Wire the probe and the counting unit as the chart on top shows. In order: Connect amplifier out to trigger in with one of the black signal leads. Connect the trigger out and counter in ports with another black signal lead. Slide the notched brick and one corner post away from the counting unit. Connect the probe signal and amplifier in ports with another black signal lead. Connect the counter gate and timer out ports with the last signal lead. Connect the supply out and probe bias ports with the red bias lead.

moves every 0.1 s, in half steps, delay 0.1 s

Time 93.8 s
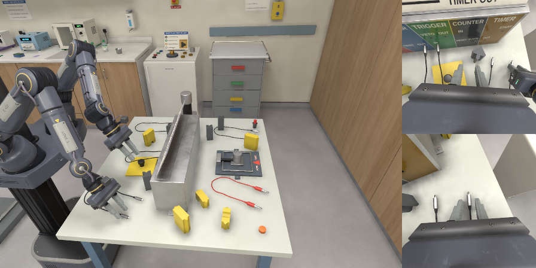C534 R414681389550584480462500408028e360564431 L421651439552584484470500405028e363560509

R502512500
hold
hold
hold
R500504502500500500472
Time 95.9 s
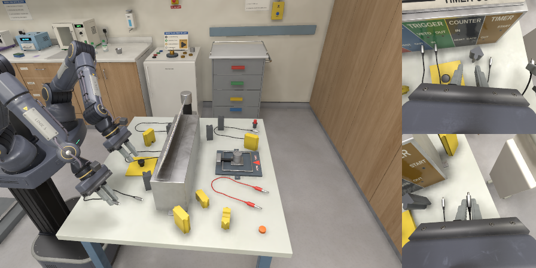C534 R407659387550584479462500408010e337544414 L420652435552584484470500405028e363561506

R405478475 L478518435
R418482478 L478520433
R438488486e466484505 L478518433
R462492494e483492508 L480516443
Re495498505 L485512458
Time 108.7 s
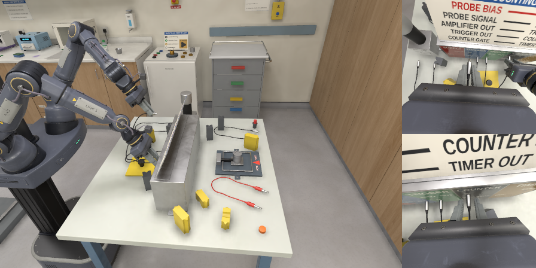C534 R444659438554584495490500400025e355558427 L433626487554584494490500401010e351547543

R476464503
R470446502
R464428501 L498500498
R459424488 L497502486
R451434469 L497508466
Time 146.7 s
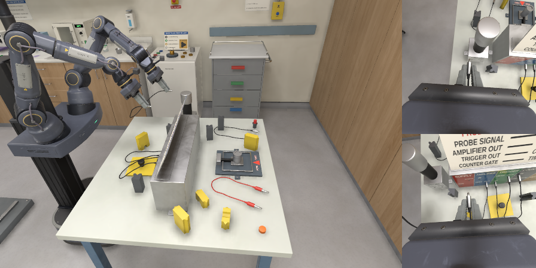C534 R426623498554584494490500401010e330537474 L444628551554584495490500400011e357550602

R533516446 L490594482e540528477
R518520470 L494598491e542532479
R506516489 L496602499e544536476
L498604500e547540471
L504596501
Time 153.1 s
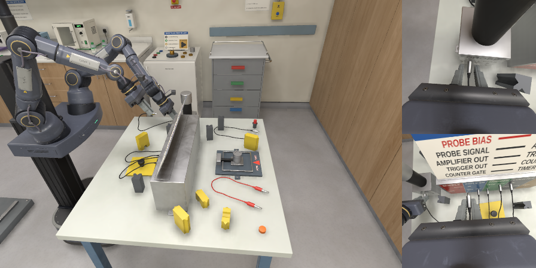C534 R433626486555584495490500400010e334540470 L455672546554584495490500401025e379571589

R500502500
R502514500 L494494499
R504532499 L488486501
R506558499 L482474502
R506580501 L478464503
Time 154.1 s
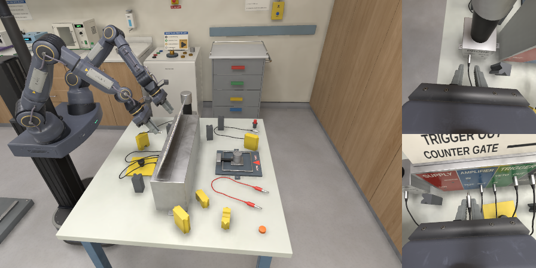C534 R436654486554584495490500400010e348548479 L445655547554584494490500400025e370560594

R522534497 L426428506
R518516498 L422434507
R510504498 L426440506
R503498497 L442452506
L458468505
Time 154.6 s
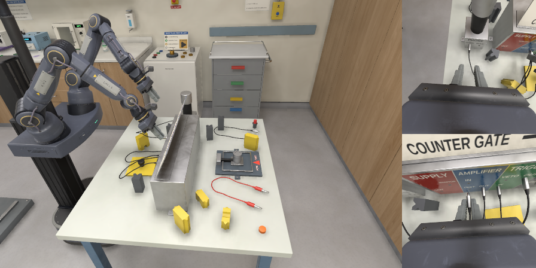C534 R441660486555584495490500400010e356554481 L427638549554584494490500401025e352546600

L478484501
hold
hold
R498498500
hold
hold
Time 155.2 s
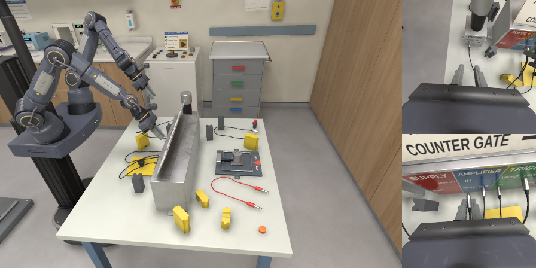C534 R441660486555584495490500400010e356554481 L423635549554584495490500401025e347544602

hold
R502498500
R508498498
R513498495
R519496494
R519498494
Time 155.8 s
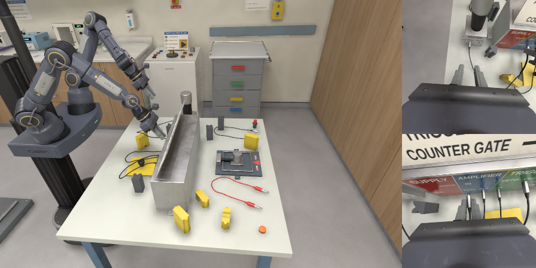C534 R444660485554584495490500400010e357555479 L423635549554584494490500401025e347544602

R516498499
R512498499
R512498497
R508498498
R506498499
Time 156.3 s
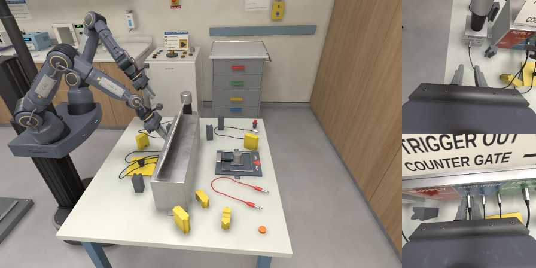C534 R447660484554584495490500400010e359557478 L423635549554584494490500401025e347544602

R506496499
R504496499
hold
hold
R508496498
R514496499
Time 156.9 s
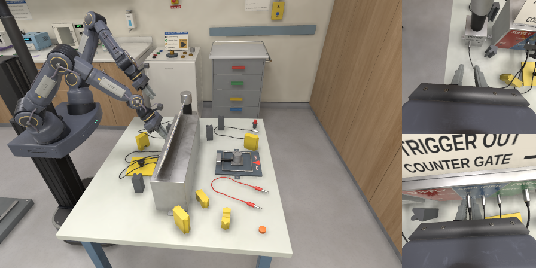C534 R448660484554584495490500400010e359557477 L423635549554584494490500401025e347544602

R518496498
R520496498
R516496499
hold
R508496498
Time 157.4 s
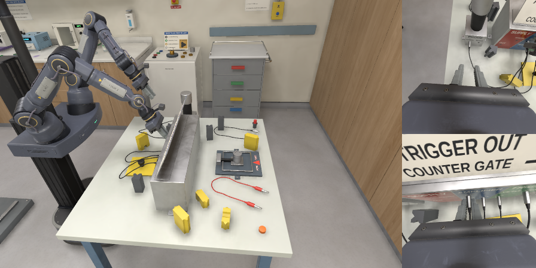C534 R449660484553585495490500400010e360559476 L423635549554584494490500401025e347544602

R502496500
R498496500
R494496501
hold
hold
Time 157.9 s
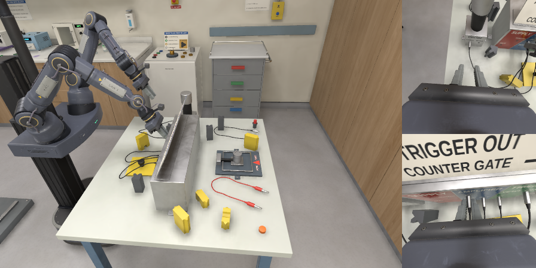C534 R449660484554584495490500400010e360558477 L424635549554584495490500400025e347544602

R496496501500500500515 L496498501
hold
hold
hold
hold
hold
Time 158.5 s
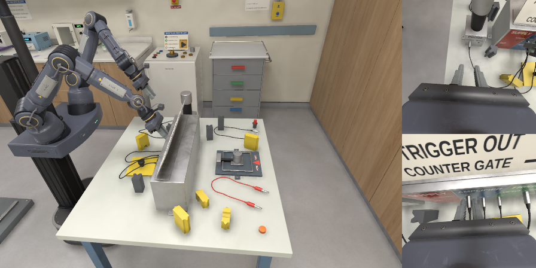C534 R449660484554584495490500400021e360558477 L423635549554584494490500401025e347544602

R496498499 L496498501
R492492500 L488492509
R488484501 L474484520
R480470502 L451472539
R474454502 L430462554
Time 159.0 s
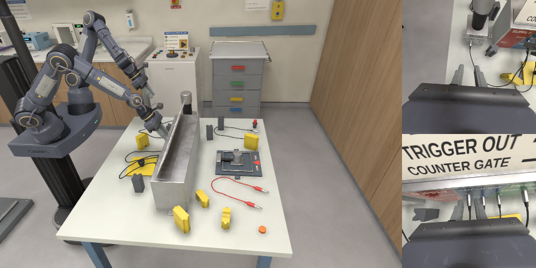C534 R448659484554584495490500400025e358556477 L421633551554584494490500400025e344542603

R466436503 L421458562
R460424503 L423458560
R443422494 L425460561
R427428485 L423458562
R411442476 L421458560
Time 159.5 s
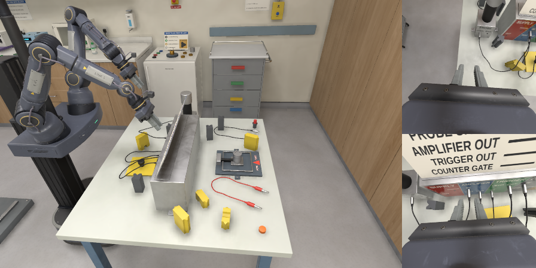C534 R439643485555584495490500400025e346546474 L403624566554584494490500401025e315536609

R400452471 L423458560
R395456468 L439468548
R394458466 L461480529
R397460467 L483490514
R394460466 L493496506
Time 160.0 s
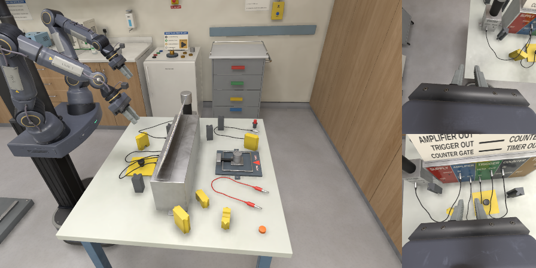C534 R414630478555583495490500400025e320536464 L387615579555584494490500401025e286538608

R394458466
R395458468
R397458467
R399460469
R421470474e402536462
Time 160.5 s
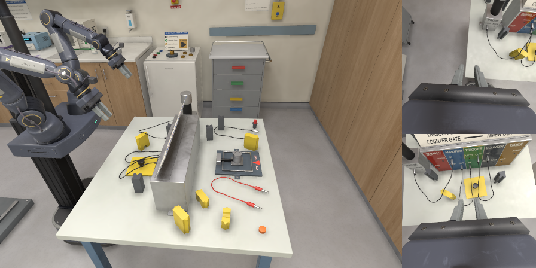C534 R387619469555583495490500400025e288538448 L386615580554584494490500401025e285539608

R445478483
R472488492
hold
hold
R500498500
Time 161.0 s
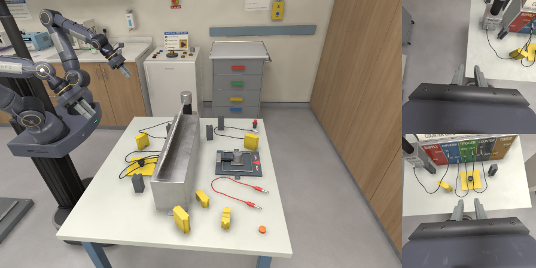C534 R375615465555584495490500400025e272544442 L386615580554584495490500400025e285538608

hold
hold
B500501499
B500506497
B499513494
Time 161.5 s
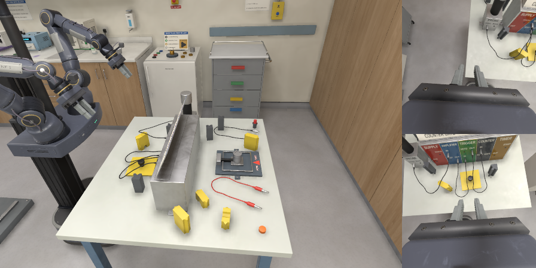C534 R375615465554584495490500400025e272544442 L386615580554584495490500401025e285538608

B498521490
B498528486
B498534483
B498540480
B497547477
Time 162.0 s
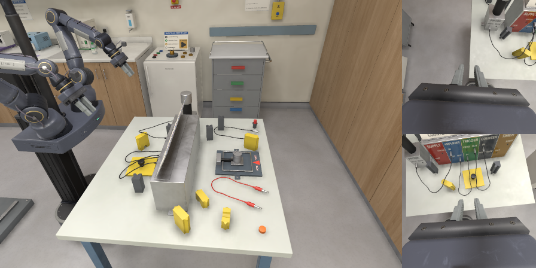C534 R372615474554584492486500401025e268544458 L389615588554584492486500401025e290538623

B497553474
B497557472
B497561470
B496566467
B496570465
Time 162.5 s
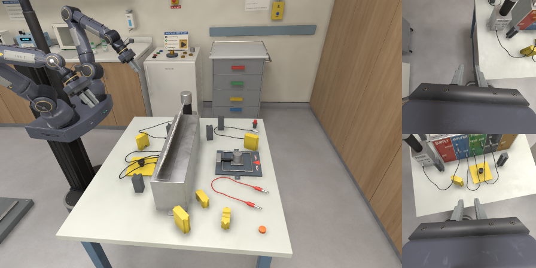C534 R368615492553584488477500403025e264544483 L395615604553584488477500403025e299538646

B497572464
B497575463
B497576462
B496578461
B496578461
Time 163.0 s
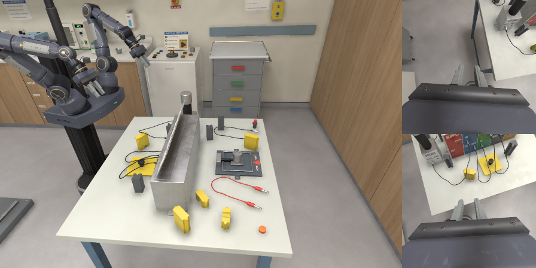C534 R366615520551584481465500406025e261544523 L406615627551584481465500406025e316538680

B496578462
B497576463
B497574464
B497570465
B496569465
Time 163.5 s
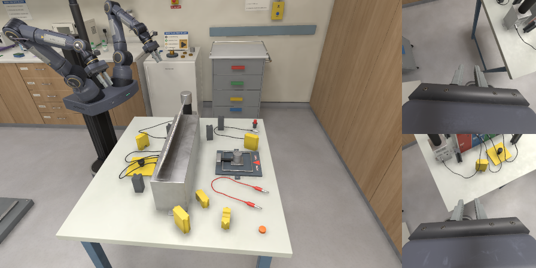C534 R367615549548584474453500412025e263544566 L421615650548584474452500412025e339538714

B497564468
B497559471
B497555473
B497550475
B497544478
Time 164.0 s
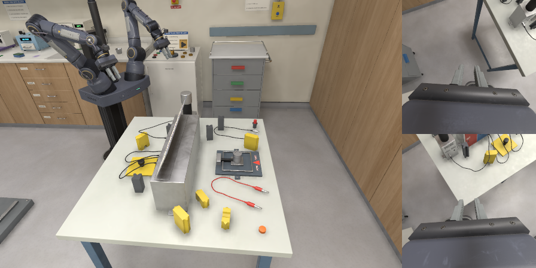C534 R370615572545584469443500418025e269544601 L436615666545584469443500418025e361538740

B498538481
B498532484
B498524488
B499517492
B499510495
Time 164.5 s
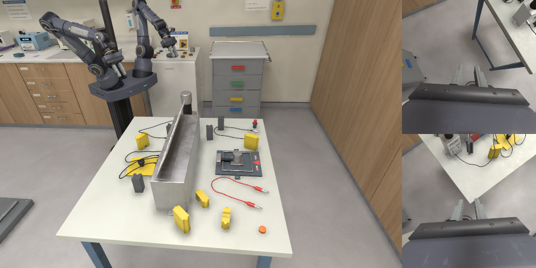C534 R374615585543584466438500422025e275544621 L445615675542584466438500422025e376538753

B500505498
B503504498
B508507496
B513512492
B517517489
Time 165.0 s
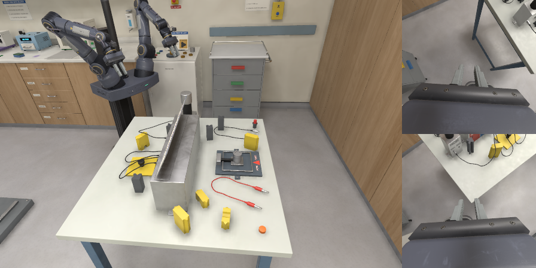C534 R375615587543584465437500423025e277544624 L448614676542584465437500423025e380538755

B521522487
B526527484
B530530482
B534534479
B538538476
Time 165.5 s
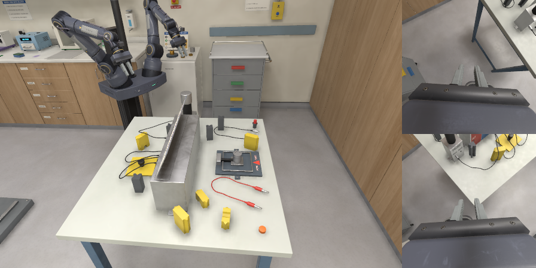C534 R386615587541584463433500426025e290544629 L463615672540584463433500426025e399538754

B541541474
B544544473
B547546472
B549548470
B553552468
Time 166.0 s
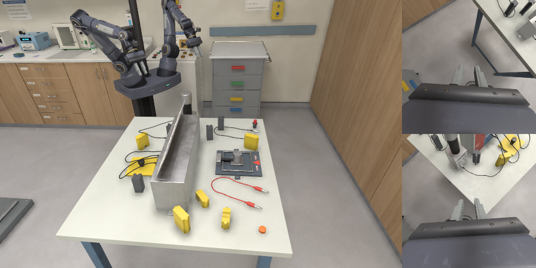C534 R407615585537584460427500432025e315544636 L491615663537584460426500432025e435538751

B553552468
B554553467
B555554466
B556555465
B556555466
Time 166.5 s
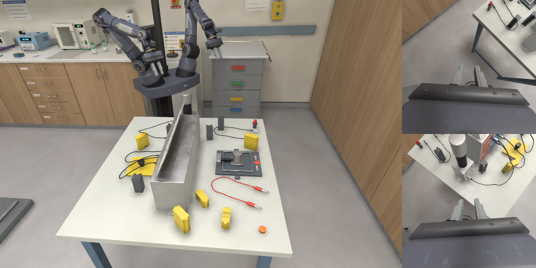C534 R432615581532584456419500441025e347544641 L525615648532584456419500442025e480538742

B555554466
B555554466
B552551468
B552552469
B548548471
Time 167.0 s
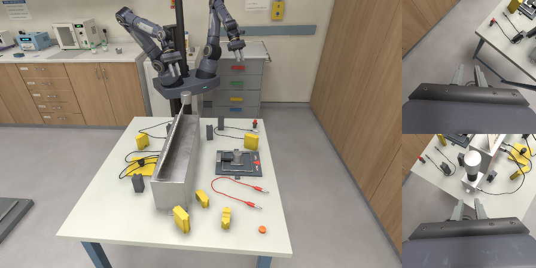C534 R458615573527584452412500452025e381544644 L558615628526584452412500452025e525538727

B546546472
B544543473
B540539475
B537536477
B533533480
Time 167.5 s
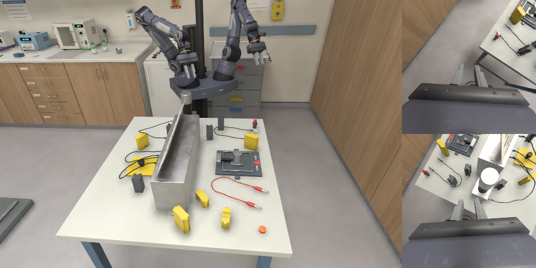C534 R479615564522584450408500460025e408544642 L584615609521584450408500461025e560538711

B529530482
B524525485
B521521487
B516516490
B511511493
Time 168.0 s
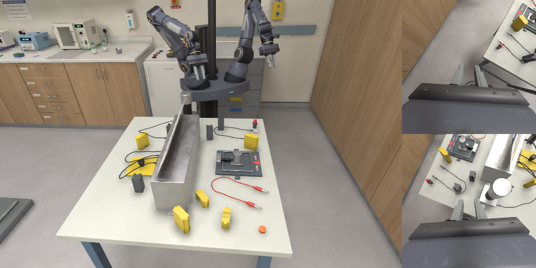C534 R491615557518584449406500466025e426544640 L599615596518584449406500466025e581538699

B506507496
hold
hold
hold
hold
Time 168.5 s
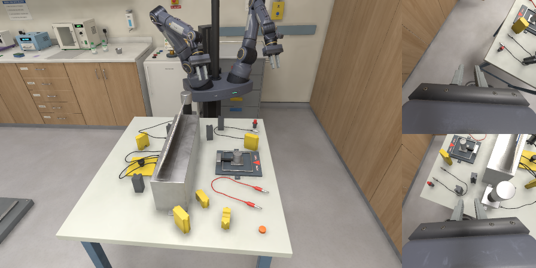C534 R493615556518584448405500467025e429544639 L602615593518584448405500468025e586538697

hold
R508504483500494500497 L492504490500496500500
R518510463502488500500 L479512475502490500500
R530520439502482502500 L464524451504480501500
R538526422502476502500 L449532434504474501500
